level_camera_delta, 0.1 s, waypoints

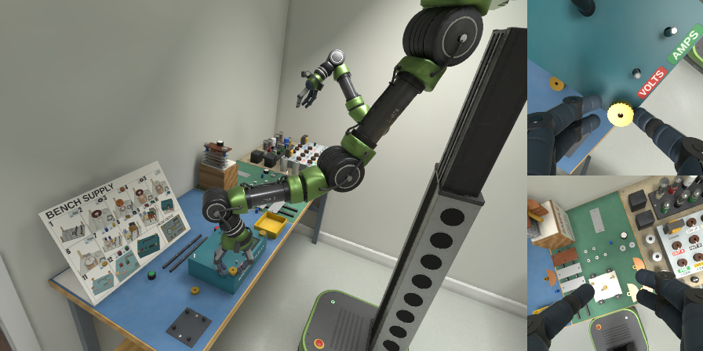R 211 313 1367, -32 93 20, 65 6 75, 42, tips 0 -30 145, 12 29 147, -12 29 146. L -38 658 644, -10 100 -1, 99 10 9, 30, tips 0 25 146, 12 -22 147, -12 -22 147. Base. Camera 1556, 4 46 89, 100 -9 0

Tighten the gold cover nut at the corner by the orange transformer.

R499501501500500500499t500500500i500500500m500500500 L502492503502431498498t500497500i500500500m500500500 B500500500
